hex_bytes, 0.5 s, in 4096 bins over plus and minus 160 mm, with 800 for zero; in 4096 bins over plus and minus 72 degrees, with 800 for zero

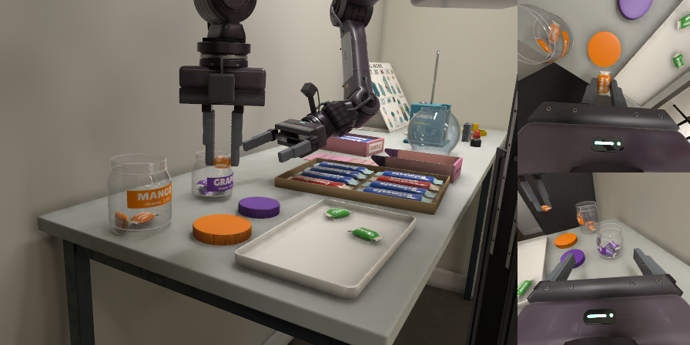R 20 180 901, -78 26 -58, -60 0 80, 110. L -46 133 611, 0 100 0, 100 0 0, 23. Base. Camera 265, 1 24 97, 100 -3 0

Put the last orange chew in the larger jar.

7FF8037FD800800800000A832D57A48037FC60ECE6800800800
